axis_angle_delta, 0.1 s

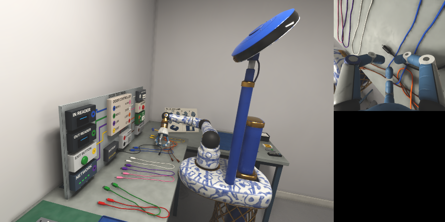R 418 -202 55, -2 54 -84, 1 -84 -54, 24, tips 0 -19 133, 17 10 132, -17 10 132. Base. Camera 137 1055 663, 19 -95 -24, -97 -22 8

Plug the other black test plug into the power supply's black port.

position: -0.3 1.9 -2.4; rotation: -0.42 -0.05 -0.90 0.6; gripper: 2.4; thumb: 0.0 0.0 0.1; index: 0.0 0.0 0.0; middle: 0.0 0.0 0.1
base: 0.0 0.0 0.0
